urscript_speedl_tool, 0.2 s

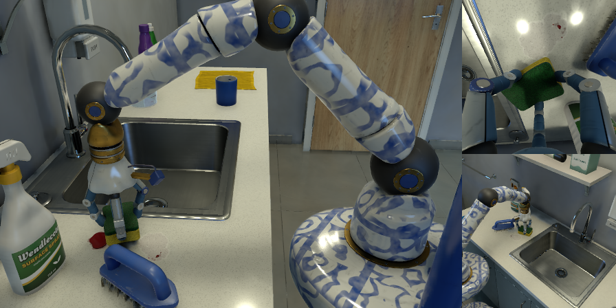R -222 494 621, 0 100 0, -66 0 -75, 59, tips 0 -41 147, 31 18 147, -31 18 147. Camera 1450, 0 48 88, 100 0 0

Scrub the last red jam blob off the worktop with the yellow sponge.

speedl(in_tool([-0.110, 0.123, 0.032, -0.01, 0.00, 0.55]), a=5)
rq_move(176)
set_thumb([0.000, 0.000, 0.000])
set_index([0.000, 0.000, 0.000])
set_middle([0.000, 0.000, 0.000])
